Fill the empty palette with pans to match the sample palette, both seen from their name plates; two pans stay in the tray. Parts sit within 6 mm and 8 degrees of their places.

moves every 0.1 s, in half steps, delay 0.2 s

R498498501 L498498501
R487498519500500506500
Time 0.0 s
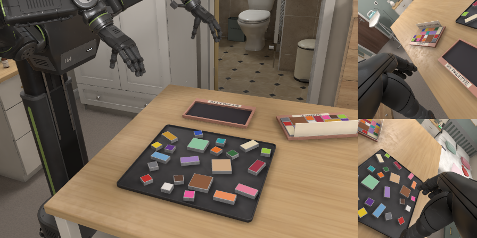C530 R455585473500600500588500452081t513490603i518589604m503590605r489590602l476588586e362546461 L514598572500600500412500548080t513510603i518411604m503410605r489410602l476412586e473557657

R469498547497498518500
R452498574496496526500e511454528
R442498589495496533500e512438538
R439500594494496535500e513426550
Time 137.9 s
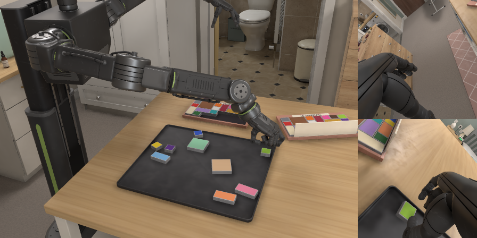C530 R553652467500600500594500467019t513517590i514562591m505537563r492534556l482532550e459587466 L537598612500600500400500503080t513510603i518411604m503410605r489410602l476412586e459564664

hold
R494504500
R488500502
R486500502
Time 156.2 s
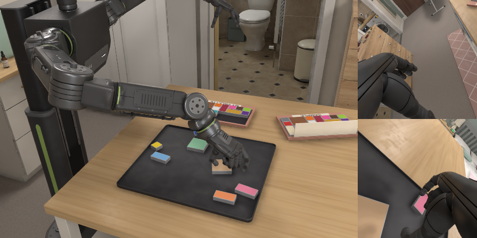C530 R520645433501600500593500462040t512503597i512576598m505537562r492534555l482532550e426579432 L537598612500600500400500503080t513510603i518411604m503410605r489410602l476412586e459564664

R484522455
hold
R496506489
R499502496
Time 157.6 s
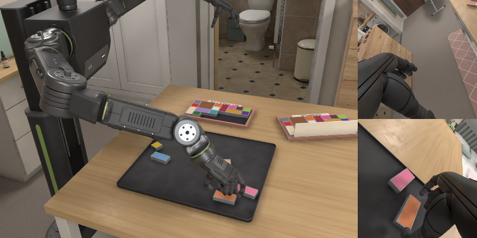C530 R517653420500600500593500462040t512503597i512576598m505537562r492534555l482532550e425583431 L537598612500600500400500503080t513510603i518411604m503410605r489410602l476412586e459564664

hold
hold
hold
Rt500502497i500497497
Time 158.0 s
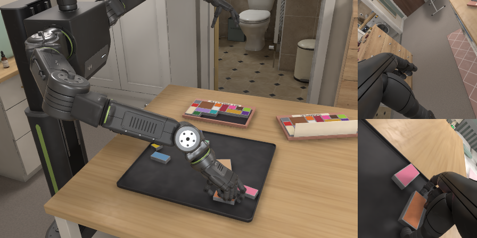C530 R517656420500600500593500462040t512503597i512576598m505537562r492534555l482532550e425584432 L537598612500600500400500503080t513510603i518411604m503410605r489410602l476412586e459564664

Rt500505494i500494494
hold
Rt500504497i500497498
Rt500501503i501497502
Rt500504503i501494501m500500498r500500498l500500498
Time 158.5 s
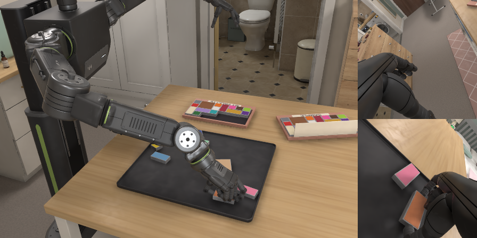C530 R517656420500600500593500462035t513507592i512572593m505537562r492534555l482532550e425584432 L537598612500600500400500503080t513510603i518411604m503410605r489410602l476412586e459564664

R499498498t500507502i501491500m500500497
R499488498r500500497l501500498
R498474501t501508499m500500497l501500498
R497458511r500500498
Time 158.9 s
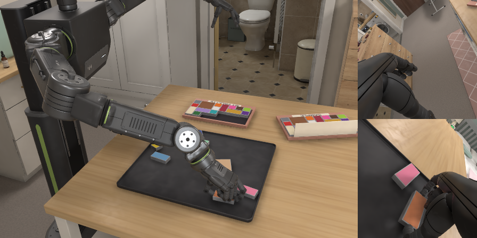C530 R517656420500600500593500462034t512507595i513570594m505537560r492534554l482532548e425584432 L537598612500600500400500503080t513510603i518411604m503410605r489410602l476412586e459564664

R498448526m500500497r500500498l500500498
R497448557r499500498l500500498
R495454585
R493470613m500500498r500500498l500501498
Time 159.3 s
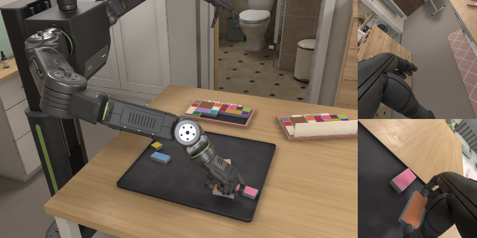C530 R517649422501600500593500462034t513507595i512571594m505537557r492534551l483533546e423581431 L537598612500600501400500503080t513510603i518411604m503410605r489410602l476412586e459564664

R494484630
R492492638500502500500e525484513
R493496640m500501498r500501498l500501499
R491498641
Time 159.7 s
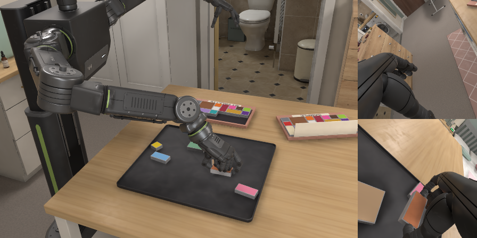C530 R516645440500600500593500462034t513507595i512571594m505537554r492534549l482533544e424579431 L537598612500600501400500503080t513510603i518411604m503410605r489410602l476412586e459564664

R491500641
R492500643
R494500642t500507500r499501499l500501500
R494500642
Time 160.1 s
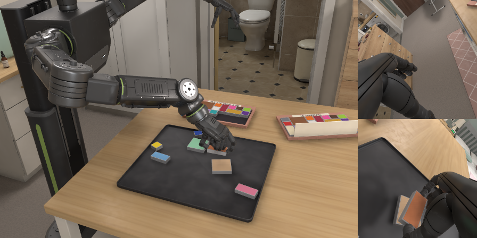C530 R515645462500600500592499461034t513507595i512571594m505538553r492535547l482534543e432578435 L538598612500600501400500503080t513510603i518411604m503410605r489410602l476412586e459565664

R492500643
R492500643e575494567
R492498643e579480578
R492498643502502499500e581466592
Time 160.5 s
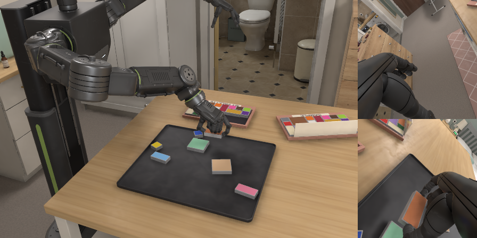C530 R515645485500600500592500461034t513507595i512571594m505538553r491536547l482535543e442578443 L538598612500600501400500503080t513510603i518411604m503410605r489410602l476412586e459565664

R492498643e579446607
R491502635e573452614
R492506624e562458613
R492518597e550478600
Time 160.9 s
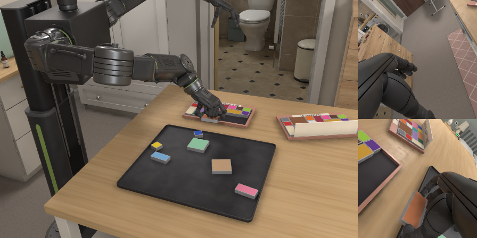C530 R514645508500600500592500461034t513507595i512571594m505538553r491536547l482535543e455572459 L538598612500600501400500503080t513510603i518411604m503410605r489410602l476412586e459564664

R494528569e536494577
R495524539
hold
R497506505
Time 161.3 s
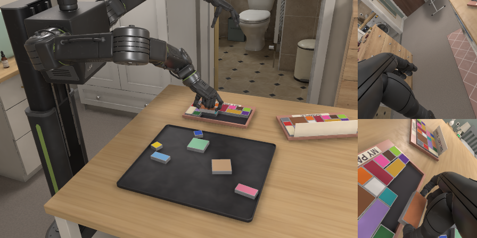C530 R513648523500600500592500460034t513507595i512571594m505538553r491536547l482535543e461569471 L538598612500600500400500503080t513510603i518411604m503410605r489410602l476412586e459564664

hold
hold
hold
R499510496
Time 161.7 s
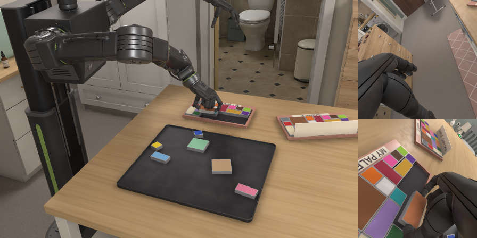C530 R513649524500600500592500460034t513507595i512571594m505538553r491536547l482535543e462570472 L537598612500600501400500503080t513510603i518411604m503410605r489410602l476412586e459564664

R499520496
R499524498
R500522500
hold
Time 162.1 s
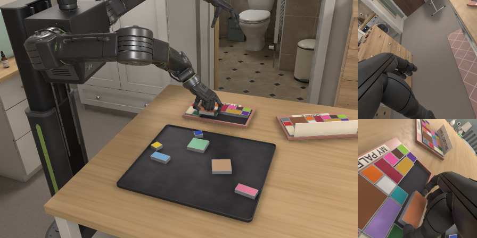C530 R513651524500600500592500460034t513507595i512571594m505538553r491536547l482535543e462571473 L537598612500600500400500503080t513510603i518411604m503410605r489410602l476412586e459564664

R498508501
hold
R494504502
hold
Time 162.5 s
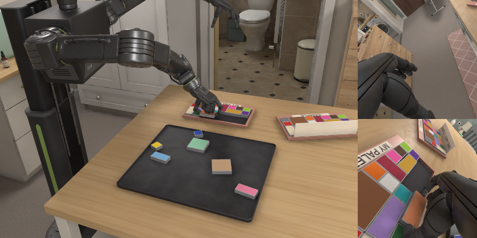C530 R513653524500600500592500460034t512507595i512571594m505538553r491536547l482535543e462572473 L537598612500600500400500503080t513510603i518411604m503410605r489410602l476412586e459564664

Rt500505500i501494500
R497502499t500502500i500498500
R499500498t501499501i500500501
R499498498t501498502i500501501
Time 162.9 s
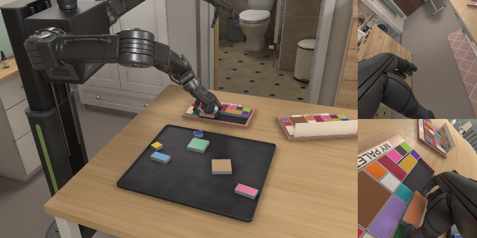C530 R513653525500600501592500460034t512508594i512572595m505538553r491536547l482535543e462572473 L537598612500600500400500503080t513510603i518411604m503410605r489410602l476412586e459564664

R499496498t500497504i500501503
Ri500501503
Rt500498503i500501503
Rt500497502
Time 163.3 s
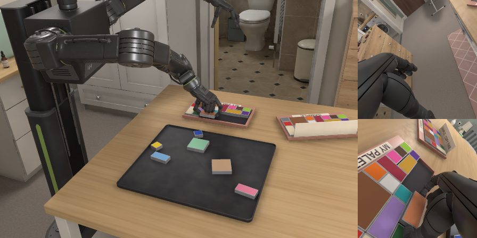C530 R513653525500600501592500460037t512507597i512574598m505538553r491536547l482535543e462572473 L537598612500600500400500503080t513510603i518411604m503410605r489410602l476412586e459564664

Rt500496502
Rt500495502
R495504497t500494502
hold
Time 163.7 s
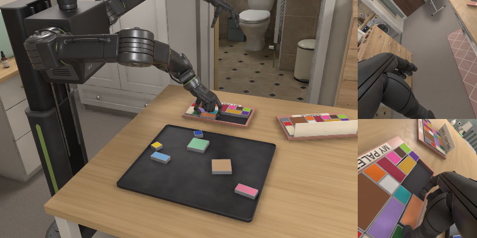C530 R514652525500600501592500460037t511507599i512575599m505538553r491536547l482535543e462572473 L537598612500600500400500503080t513510603i518411604m503410605r489410602l476412586e459564664

R495504497
R496496499497500499500t500495500
R497486497t500495500
R499468484
R503456463499502498500t501500499m500499503r500500501l500499502
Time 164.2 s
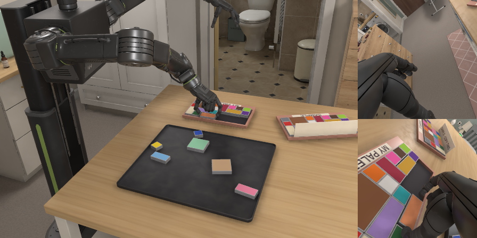C530 R513652525500600500592500460040t511503600i512575599m505538553r491536547l482535543e462571473 L537598612500600500400500503080t513510603i518411604m503410605r489410602l476412586e459564664

R510458430500504500500i500501500m500500505r500499503l500498503
R516472397500506500500t501502499m500499509r501498508l501498507
R521484372500506500500t500501499i500501499m500500505r500499505l501499503
R523492357500506500500m500500504
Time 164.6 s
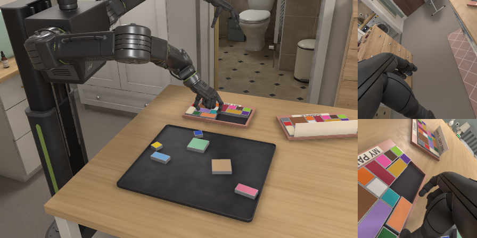C530 R514646518500600500591500459041t512502599i512575599m505537557r491535549l481534545e459567467 L537598612500600500400500503080t513510603i518411604m503410605r489410602l476412586e459564664

R524496352500506500500t500500499r500500502l500500502
R525498350500506500500l500500501
R524500348500506500500l500500502
R524500348500506500500e447520437
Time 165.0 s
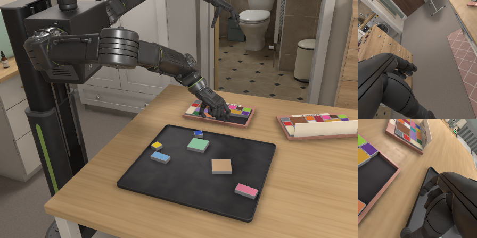C530 R518645497500600500590500456041t513503598i512576598m505537562r492534554l482533549e451567454 L537598612500600500400500503080t513510603i518411604m503410605r489410602l476412586e459564664

R522500349500506500500
R524500346499508498500
R524500348499508498500
R524500348
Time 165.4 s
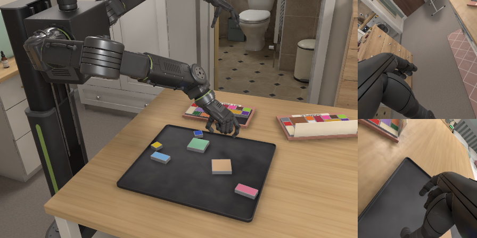C530 R523645473500600500589501454041t513503598i512576598m505537562r492534555l482533550e443570445 L537598612500600500400500503080t513510603i518411604m503410605r489410602l476412586e459564664

R522500349500506500500
R522498349497506499500
R522498355497508499500
R521502366497508499500
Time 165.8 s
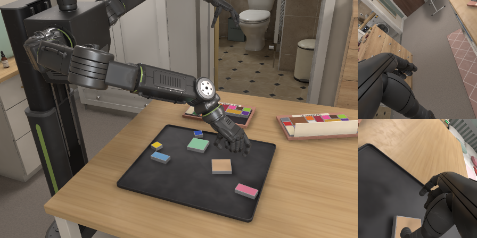C530 R527645450500600501587501451041t513503597i512576598m505537562r492534555l482533550e439573441 L537598612500600500400500503080t513510603i518411604m503410605r489410602l476412586e459564664

R517512392
R511524421499504498500
R506522452
hold
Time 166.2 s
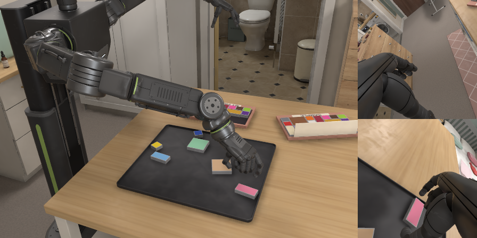C530 R530646429500600500585500448041t513503597i512576598m505537562r492534555l482533550e439577441 L537598612500600500400500503080t513510603i518411604m503410605r489410602l476412586e459564664

hold
hold
hold
hold
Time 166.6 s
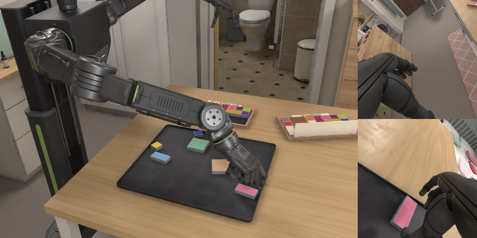C530 R531648425500600500585500447041t513503597i512576598m505537562r492534555l482533550e440579441 L537598612500600500400500503080t513510603i518411604m503410605r489410602l476412586e459564664

hold
R499516498500502500500
R501532497
R501536497
R499532498
R499518498500500500500
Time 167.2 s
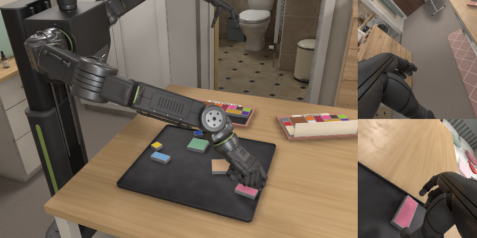C530 R531651425500600500584500446041t513503597i512576598m505537562r492534555l482533550e441581442 L537598612500600500400500503080t513510603i518411604m503410605r489410602l476412586e459564664

hold
R492504502
R487502506
R481502508i501499500
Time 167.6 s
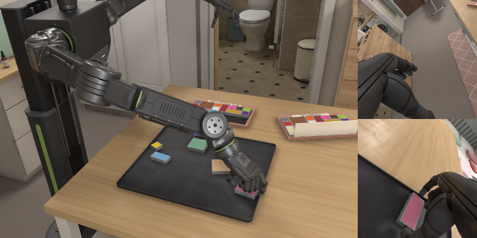C530 R532654425500600500584500446041t513503597i512576598m505537562r492534555l482533550e442582443 L537598612500600500400500503080t513510603i518411604m503410605r489410602l476412586e459564664

R480502508
R485508507i501496500
R490512503i501495500
R496514501i501494501
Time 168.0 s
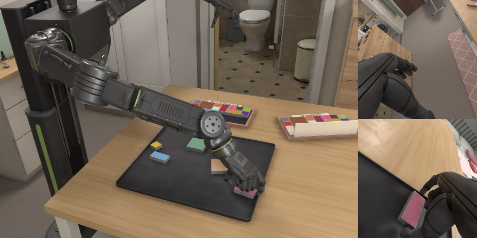C530 R529654426500600499584499446042t513503597i513579598m505537562r492534555l482533550e440581441 L537598612500600500400500503080t513510603i518411604m503410605r489410602l476412586e459564664

Ri501493501
Rt500503497i501491498
R496512499t500505495i501490495
Rt500505495i501490495
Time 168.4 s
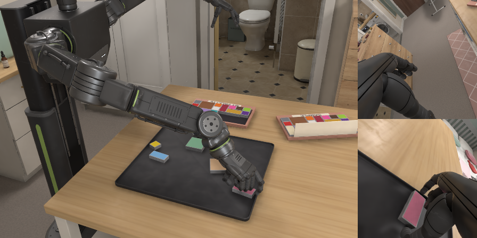C530 R529654427501600499584498446043t513503597i512580597m505537562r492534555l482533550e440581441 L537598612500600500400500503080t513510603i518411604m503410605r489410602l476412586e459564664

Rt500504496i501491497
Rt500501498i501492499
Rt500502499i500497500
Rt500505500i500495500m500500499r500500499l500500499
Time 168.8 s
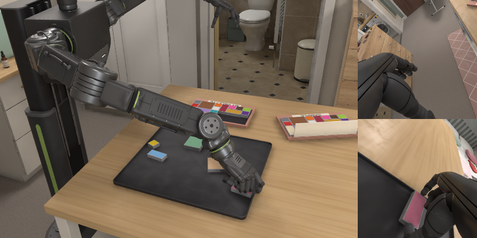C530 R529656427501600499584499446033t513508592i513572592m505537562r492534555l482533550e440582441 L537598612500600500400500503080t513510603i518411604m503410605r489410602l476412586e459564664

Rt500506500i500495500m500500497r500500498l501500498
hold
Rm500500497r500500498l501500498
Rm500500497r500500498l500500498
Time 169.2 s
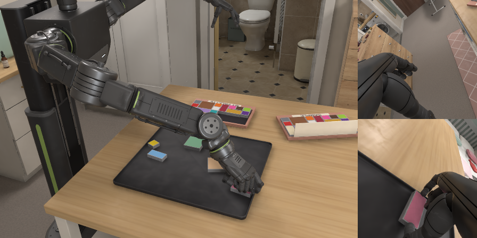C530 R529656427500600500584500446033t513508592i513571592m506537560r492534554l482533549e440582441 L537598612500600500400500503080t513510603i518411604m503410605r489410602l476412586e459564664

hold
hold
R497494499r500501498l500501499
R497484499
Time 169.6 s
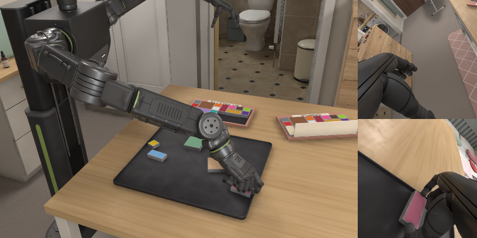C530 R529656427500600500584500446033t513508592i513571592m506537557r492534552l482533547e440582441 L537598612500600500400500503080t513510603i518411604m503410605r489410602l476412586e459564664

R499472498
R499462498i501494499l500500499
R499468498t500506499i501493499m500500499
R497480499t500507499i501492498m500500498r500501499l500500499
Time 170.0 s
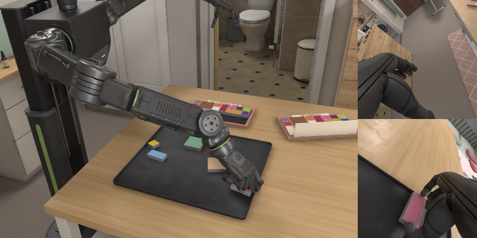C530 R529652427500600500584500446032t513509592i512571592m506537557r492535550l482534546e439580440 L538598612500600501400500503080t513510603i518411604m503410605r489410602l476412586e459564664

hold
Rt500507499i501491498m500500498r500501498l500501498
hold
hold
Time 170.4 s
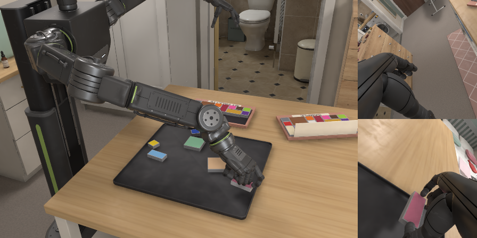C530 R529650427500600500584500446032t513509592i512571592m506537555r492536549l482534544e438579440 L538598612500600500400500503080t513510603i518411604m503410605r489410602l476412586e459564664

R498482515500498500500
R498466534m500501499r499500499e498470501
R498464568500496500500
R497474597500494500500
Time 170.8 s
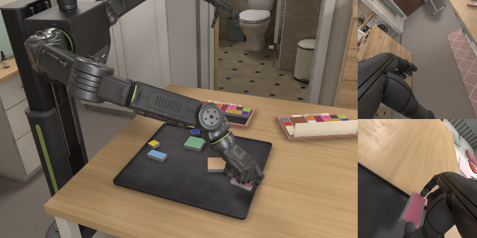C530 R529648429500600500585500447032t513509592i512571592m506537554r492536548l482535543e438577440 L538598612500600501400500503080t513510603i518411604m503410605r489410602l476412586e459564664

R498486622
R498494637500494500500
R498498643502494499500
R497500647502494499500
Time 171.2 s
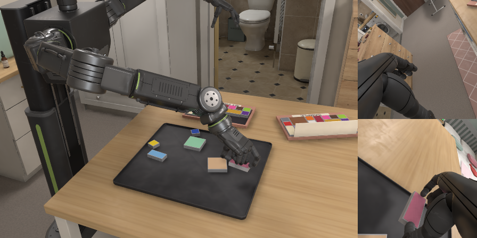C530 R529645446500600499586500449032t513509592i512571592m506538553r491536547l481535543e440573442 L537598612500600501400500503080t513510603i518411604m503410605r489410602l476412586e459565664

R497500647502494499500
R497498647500494500500e547488550
R497498647501494502500e552488559
R497498647500492500500e554492565
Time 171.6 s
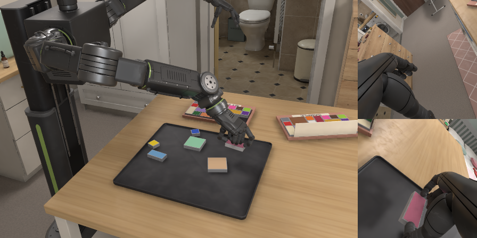C530 R529645469500600500588499452032t513509592i512571592m506538553r491536547l481535543e446572448 L538598612500600501400500503080t513510603i518411604m503410605r489410602l476412586e459564664

R497500647e550494568
R497500647502492499500e553498576
R497500647
R497500645503494501500
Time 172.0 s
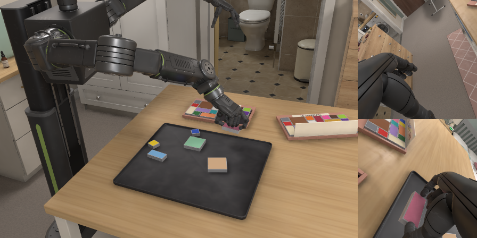C530 R529645492500600499589500455032t513509592i512571592m506538553r491536547l481535543e454570458 L538598612500600501400500503080t513510603i518411604m503410605r489410602l476412586e459564664

R496504642502494499500
R496508631502492499500t499507500
R496520602
R497530570500494500500
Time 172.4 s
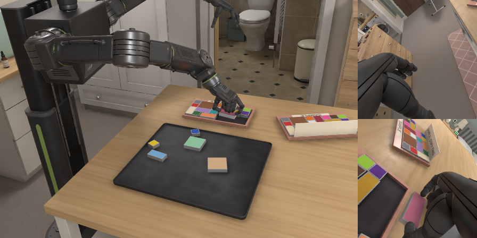C530 R529645515500600500591500458032t513509592i512571592m506538553r491536547l481535543e461571471 L538598612500600501400500503080t513510603i518411604m503410605r489410602l476412586e459564664

R498526540
R497516518
hold
hold
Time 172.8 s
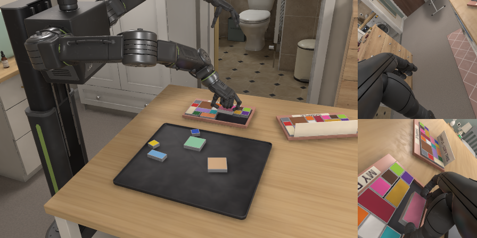C530 R529649524500600500592500460033t512509592i512570592m506538553r491536547l481535543e464574478 L538598612500600501400500503080t513510603i518411604m503410605r489410602l476412586e459564664

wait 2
R499506498502502499500
R499512498502504499500
R496518499
R494520502
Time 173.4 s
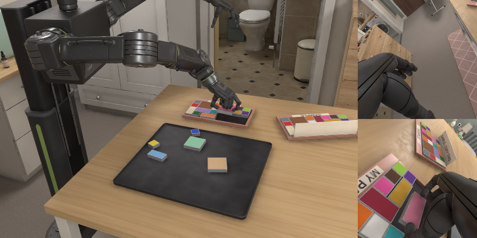C530 R529650524500600500592500460033t512509592i512570592m506538553r491536547l481535543e464575478 L537598612500600500400500503080t513510603i518411604m503410605r489410602l476412586e459564664

R493518504
R494512508
hold
Rt500506499i501494498
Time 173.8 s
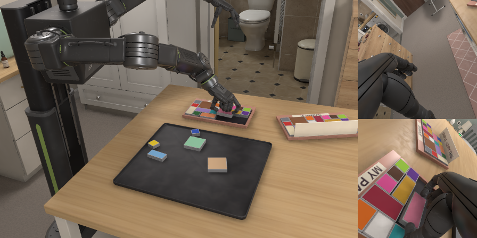C530 R529653525500600501591500459033t512509592i512570592m506538553r491536547l481535543e465577479 L537598612500600500400500503080t513510603i518411604m503410605r489410602l476412586e459564664

Rt500502500i500498500
R497496499t500499501i500500501
R499492498t501498502i500501502
R499490496t501497503i500502503
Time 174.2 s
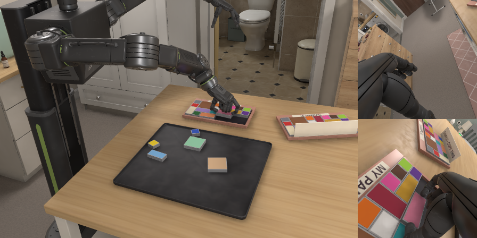C530 R528654526500600501591500459033t512509592i512571592m506538553r491536547l481535543e465577480 L537598612500600500400500503080t513510603i518411604m503410605r489410602l476412586e459564664

Rt500496504i500505505m500499503r500500501l500500501
Rm500500505r501497503l501498503
R497496499t499498502m500500505r500498505l501498504
Rt500498501m500500505r500499503l500499502
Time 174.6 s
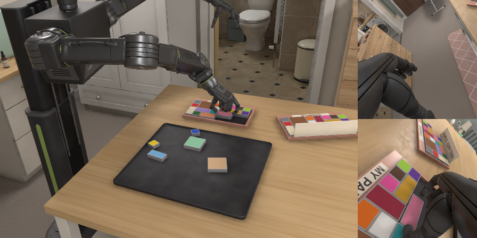C530 R528653525500600501591500459039t513505596i512575597m506537555r491536548l481535544e465577479 L537598612500600500400500503080t513510603i518411604m503410605r489410602l476412586e459564664

Rm500499504r500500502l500500501
Rm500499502r500500502l500500501
hold
R497490499l501500501
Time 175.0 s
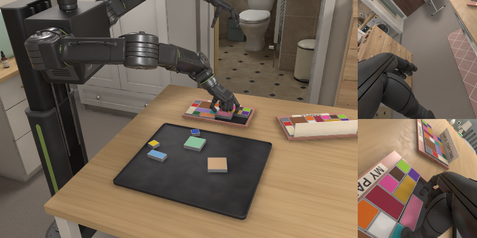C530 R528652525500600501591500459041t513503598i512576598m506537561r492534553l482533547e465576479 L537598612500600500400500503080t513510603i518411604m503410605r489410602l476412586e459564664

R495480497r500500501l501500501
R484464490497502499500m500500501r500500501l500500501
R468456478500506500500r500500502l500500502
R442460461500512500500
R418472444500516500500t500503497i500497497m500500501e472454444
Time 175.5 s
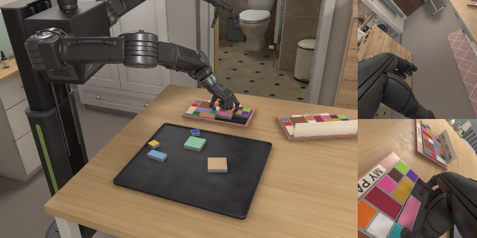C530 R527649525500600500591500458041t513503598i512576598m506536561r492534554l482533549e464573477 L538598612500600500400500503080t513510603i518411604m503410605r489410602l476412586e459564664

R397484429500520500500t500509493i500491493e463448436
R383492421500520500500t501512494i501488494e459436442
R378498416499522503500t501510496i501490497e456446440
R375498415499522503500t500499500i500497499e454444445
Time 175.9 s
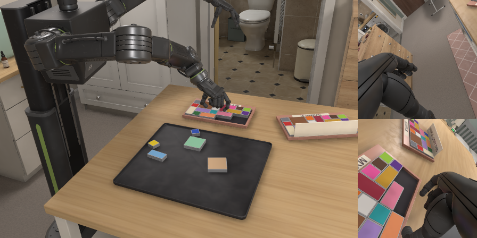C530 R515645517501600500587499451032t513509593i512569593m506536562r492534555l482533550e459566467 L537598612500600500400500503080t513510603i518411604m503410605r489410602l476412586e459565664

R373500414499522503500t500504499i501495499m500500498r500500498l500500499e452452448
R373500414499522503500t500503500i500499500m499500500r500501500l501500500e447458443
R373502414501522502500t500502499i500498500r500501500e444460448
R373502416501524502500i500501500m500500501r500500501l500500501e444462453
